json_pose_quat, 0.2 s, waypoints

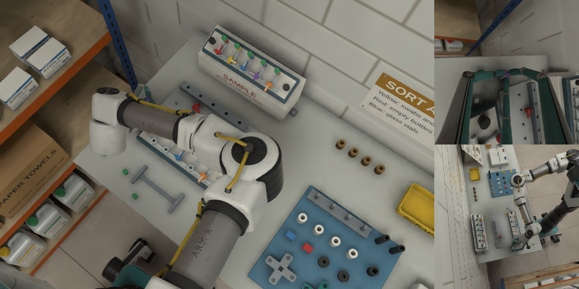R 547 207 20, 66 26 -71, 66 -66 38, 9, tips 0 -11 198, 11 6 199, -8 4 198. Base. Camera 191 -249 1006, 32 20 -92, 54 -84 0
{"arm": {"position": [0.547, 0.207, 0.020], "rotation": [0.036, 0.826, 0.414, 0.382], "gripper": 0.009, "thumb": [0.000, -0.011, 0.198], "index": [0.011, 0.006, 0.199], "middle": [-0.008, 0.004, 0.198]}, "base": [0.000, 0.000, 0.000]}

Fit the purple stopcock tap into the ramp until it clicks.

{"arm": {"position": [0.546, 0.204, 0.029], "rotation": [0.037, 0.827, 0.415, 0.378], "gripper": 0.000, "thumb": [0.000, -0.001, 0.194], "index": [-0.004, -0.003, 0.193], "middle": [0.005, -0.003, 0.192]}, "base": [0.000, 0.001, 0.000]}
